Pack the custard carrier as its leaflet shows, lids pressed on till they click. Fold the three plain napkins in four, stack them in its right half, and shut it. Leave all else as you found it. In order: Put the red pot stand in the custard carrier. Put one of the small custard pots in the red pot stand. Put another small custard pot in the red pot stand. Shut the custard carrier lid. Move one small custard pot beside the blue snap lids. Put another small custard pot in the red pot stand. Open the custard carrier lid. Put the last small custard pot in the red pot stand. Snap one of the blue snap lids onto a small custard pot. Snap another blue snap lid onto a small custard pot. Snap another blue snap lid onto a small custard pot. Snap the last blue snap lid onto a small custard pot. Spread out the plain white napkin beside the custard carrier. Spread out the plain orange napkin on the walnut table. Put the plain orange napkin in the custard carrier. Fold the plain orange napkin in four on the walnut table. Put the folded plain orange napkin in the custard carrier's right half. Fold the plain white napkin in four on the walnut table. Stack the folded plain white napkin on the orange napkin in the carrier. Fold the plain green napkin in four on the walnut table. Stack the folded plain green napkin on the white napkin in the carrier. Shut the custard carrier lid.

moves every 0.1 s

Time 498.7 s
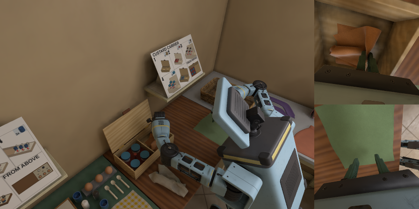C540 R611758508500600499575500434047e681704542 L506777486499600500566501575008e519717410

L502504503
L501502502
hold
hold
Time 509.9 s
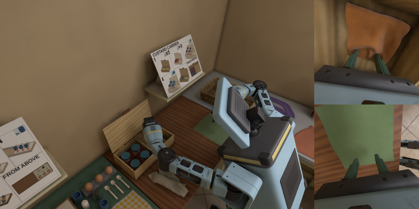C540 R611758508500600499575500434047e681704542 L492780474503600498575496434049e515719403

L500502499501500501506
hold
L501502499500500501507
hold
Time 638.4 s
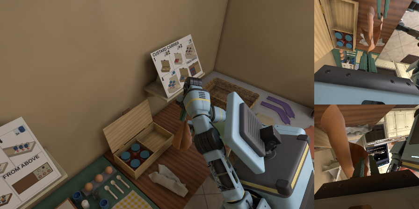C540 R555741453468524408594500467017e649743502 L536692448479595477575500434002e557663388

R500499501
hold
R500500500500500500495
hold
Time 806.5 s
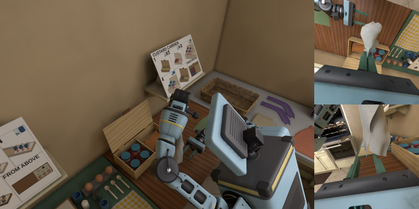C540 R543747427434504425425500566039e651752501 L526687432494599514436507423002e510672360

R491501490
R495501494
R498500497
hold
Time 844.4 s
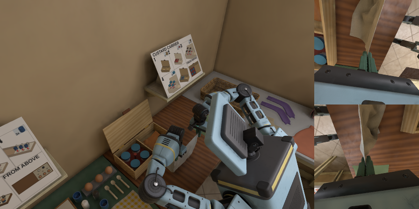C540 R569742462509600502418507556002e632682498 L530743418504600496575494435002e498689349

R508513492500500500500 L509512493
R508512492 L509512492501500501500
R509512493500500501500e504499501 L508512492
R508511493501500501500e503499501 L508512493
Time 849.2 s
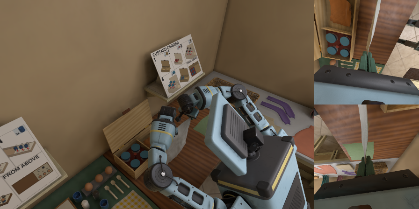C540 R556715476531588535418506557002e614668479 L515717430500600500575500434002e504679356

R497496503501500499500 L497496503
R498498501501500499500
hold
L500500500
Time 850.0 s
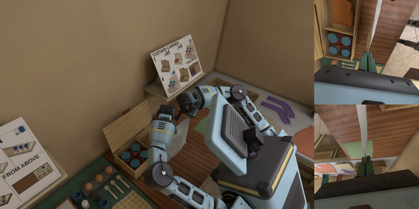C540 R555713477532588536418506557002e612668478 L514716431500600500575501434002e505679357

hold
hold
hold
hold
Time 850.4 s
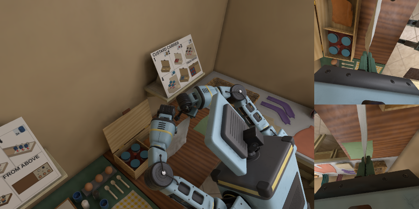C540 R555713477532588536418506557002e612668478 L514716431500600500575501434002e505679357

hold
hold
hold
hold
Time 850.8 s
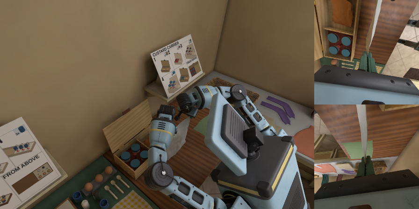C540 R555713477532588536418506557002e612668478 L514716431500600500575501434002e505679357

hold
R499501502 L499501501
R497502503 L497502503
R494504505499500500500 L494504505
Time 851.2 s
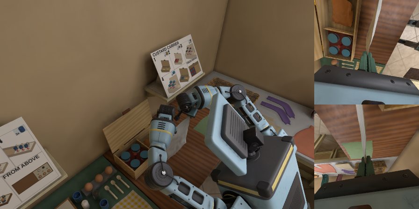C540 R554714478532588536418506557002e612669478 L514716432500600500575501434002e505679357

R492506507 L491506506
R491507508 L490507507499500499500
R490507508500500501500 L490507508
R492507507 L492507507
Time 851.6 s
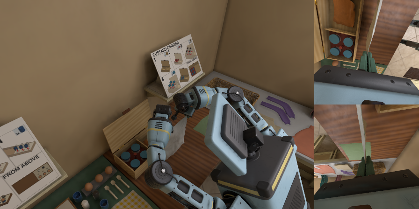C540 R551717481531588535418506558002e609671478 L510719435501600499575499434002e505681360

R494507505 L495507505
R497507503 L497506502
R499507501499500500500 L499507500
R502507498499500499500 L502507498
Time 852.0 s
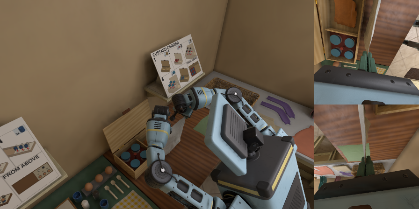C540 R549720483531588535418506557002e608673478 L508722436501600499575499434002e504683361

R504506496499500499500 L504507497499500499500
R507506494499500499500 L506506494e499498495
R509506493498500498500 L508506493498500498500e499499495
R509505492 L509505492
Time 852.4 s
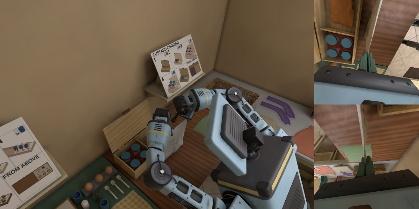C540 R552723480533588534418508557002e609674480 L511725434502600498575497434002e503683359

R509505491499500499500 L509505492499500499500
R510505491499500499500 L510504491499500499500
R510505491499500499500 L511505491
R510505491499500499500 L510506491499500499500
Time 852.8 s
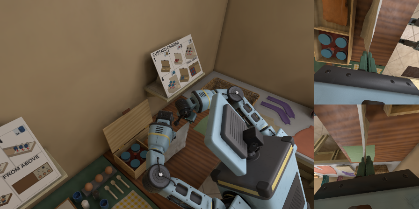C540 R556725476534588533418510557002e612674481 L515727430503600496575495434002e502684356

R510506491499500499500 L509507491
R509508492499500499500 L509508492499500499500
R509510492 L509509492
R509511492499500499500 L509510492500500499500
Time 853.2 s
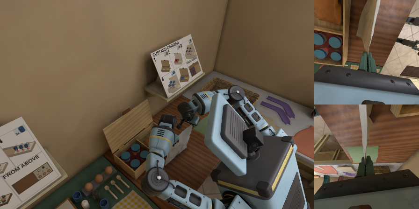C540 R560728473535588532418511557002e613674483 L519731426504600495575494434002e501686354

R509510492 L509510492
R509510492 L509511492499500499500e498501495
R509511492 L509511492
R509513492 L509512493
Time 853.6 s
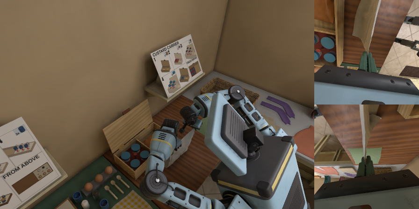C540 R564732470535588531419512557002e615675485 L523735423505600495575493434002e499687351

R509513492 L509513492
R509512492 L509513492501500500500
R509512492 L509513492
R509513492 L509513492
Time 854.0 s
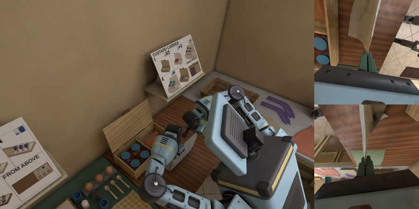C540 R568738466535588531419512557002e615676486 L527741420505600496575493434002e498689349

R509513492500500501500 L509513492
R509513492e501499500 L508513492500500501500
R509513492e499500499 L508512492
R508512492501500500500 L509512492
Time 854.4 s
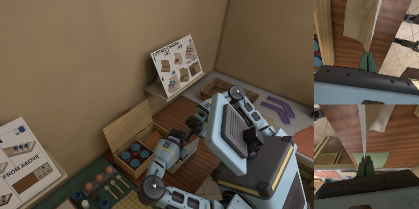C540 R572745462534588532418511557002e616677487 L531747416504600496575494434002e497691347

R508512492501500501500 L509512493501500501500e499500496
R508512492 L508511493
R508511493501500501500 L508511493501499501500
R508511493501500501500 L508512493501500501500
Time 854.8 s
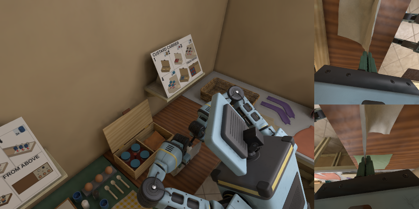C540 R575749459533588533418510557002e615678487 L535752413503600497575496434002e497692346

R508511493501500501500 L507511493501500501500
R508511493501500501500e499495496 L508511493501500501500
R507510493e499488492 L507510494501500501500
R505506495500500501500e499488491 L505507495
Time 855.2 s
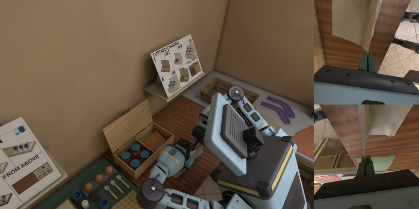C540 R579755456532588535418507557002e614676485 L539757409501600499575499434002e496694346

R503504498e500489492 L503504497
hold
L500501500
hold
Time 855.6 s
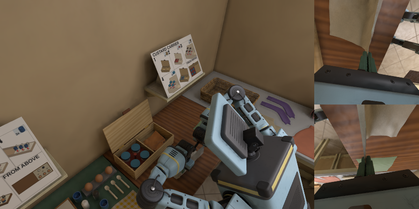C540 R580756455531588535418506557002e614673483 L539758409501600499575499434002e496694345

L500500500500500501500
hold
hold
R500501500 L500501501
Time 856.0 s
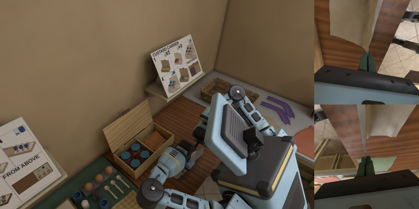C540 R580756455531589535418506557002e614673483 L539758409500600499575499434002e496694346

R499503500 L499503502500500499500
R498506501499500498500 L498505502499500498500
R497508503498501497500 L497507503498499498500
R496509504498501497500 L496509504498499497500
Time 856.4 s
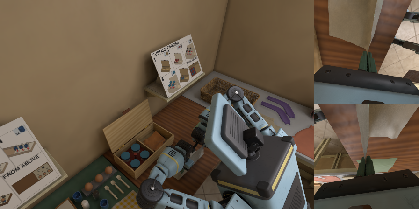C540 R579758456533588533419509557002e613675484 L539760410502600498575497434002e496696347

R496510505498500498500 L495511505498500497500
R495511505498500498500 L494511506498500497500
R495511505498500497500 L494511507498500498500
R494510506498500498500 L494510507498500498500
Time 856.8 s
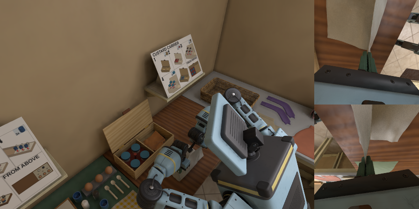C540 R577763458537588530419514557002e611679485 L536765412507600495575491434002e495700348

R493509507499500499500 L493510508
R492509508 L492508508
R492508508 L491507509e501501505
R493507508 L491508509
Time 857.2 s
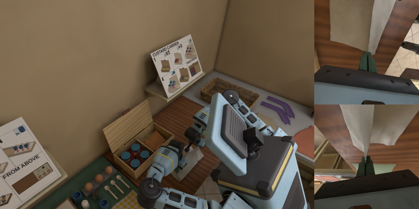C540 R574767462538588530419516557002e609683485 L533769416508599493575490434002e495702351

R493508508 L491508509
R492508508 L491508509
R491507508 L491507509
R492507508500500501500 L491506509501500501500
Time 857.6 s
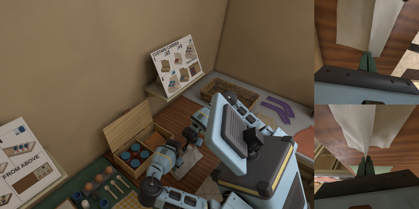C540 R570770465538588530419515557002e607686486 L529772420508599493575490434002e495704353

R493506508501500501500 L491506509
R492506508502500502500 L491506509502500502500
R491506508502500502500 L490506509502500502500
R492505508502500502500 L491505509502499502500
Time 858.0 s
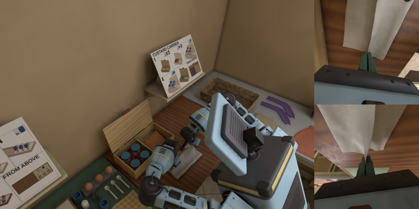C540 R567773469536588531419512558002e606688485 L525775424505600496575493434002e496706355

R492505508502499502500 L491505510502499503500
R492506507502499502500 L491506509502500503500
R492506507502500503500 L491506508502500502500e501499503
R493504507 L492505507502500502500
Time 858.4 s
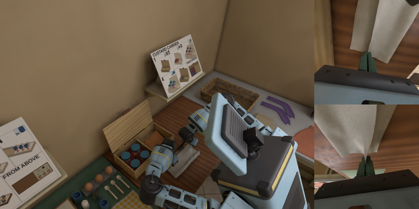C540 R563775472532588534418508557002e605689485 L520778428502600499575498434002e496706357

R495503506501500501500 L494503506
R497503504501500501500 L496502505501500501500
R498502502501500501500 L498501503
hold
